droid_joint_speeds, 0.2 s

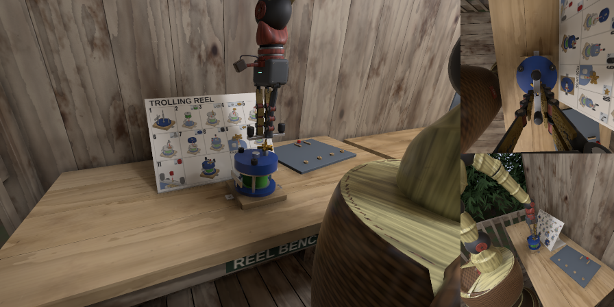R joints 0 -7 32 117 1 37 104, 426 4 195, 0 1 -100, 97 -25 0, 15. Torso joints 280. Camera 9 408 361, 77 -52 -38, -56 -83 -1

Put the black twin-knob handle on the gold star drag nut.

[-0.01, 0.03, 0.05, 0.01, -0.01, -0.11, 0.01, 0.95, 0.000]
